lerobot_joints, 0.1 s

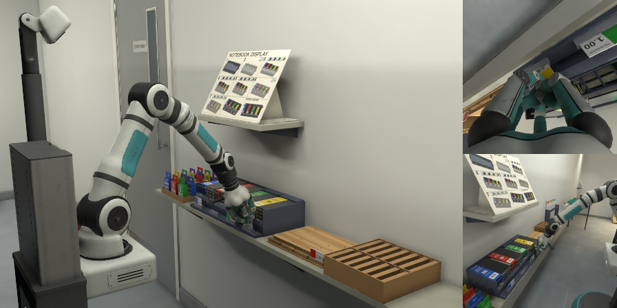R joints -18 25 107 -19 27 32, 644 153 52, 39 -3 -92, 92 3 39, 2, tips 0 -2 143, -14 4 118, 6 11 148, -6 11 148, 20 7 92. Torso joints 559. Base. Camera -347 -1274 637, 54 82 -19, 84 -55 -2
{"j1.pos": -18.1, "j2.pos": 25.2, "j3.pos": 107.4, "j4.pos": -18.7, "j5.pos": 26.9, "j6.pos": 31.9, "grip.pos": 1, "thumb_x.pos": 0.0, "thumb_y.pos": -1.9, "thumb_z.pos": 142.7, "index_x.pos": -13.7, "index_y.pos": 4.4, "index_z.pos": 117.8, "middle_x.pos": 6.3, "middle_y.pos": 10.7, "middle_z.pos": 148.3, "ring_x.pos": -6.3, "ring_y.pos": 10.7, "ring_z.pos": 148.4, "little_x.pos": 20.0, "little_y.pos": 7.2, "little_z.pos": 91.6, "t1.pos": 559.4, "forward.pos": 0.0, "left.pos": 0.0, "turn_left.pos": 0.0}

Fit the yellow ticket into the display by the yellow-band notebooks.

{"j1.pos": -18.1, "j2.pos": 25.1, "j3.pos": 107.6, "j4.pos": -18.9, "j5.pos": 26.7, "j6.pos": 32.1, "grip.pos": 0, "thumb_x.pos": 0.0, "thumb_y.pos": 4.8, "thumb_z.pos": 138.0, "index_x.pos": -16.9, "index_y.pos": 5.2, "index_z.pos": 113.3, "middle_x.pos": 1.5, "middle_y.pos": 5.0, "middle_z.pos": 144.9, "ring_x.pos": -1.7, "ring_y.pos": 3.8, "ring_z.pos": 144.3, "little_x.pos": 19.7, "little_y.pos": 6.8, "little_z.pos": 94.3, "t1.pos": 559.4, "forward.pos": -0.2, "left.pos": 0.2, "turn_left.pos": 0.0}
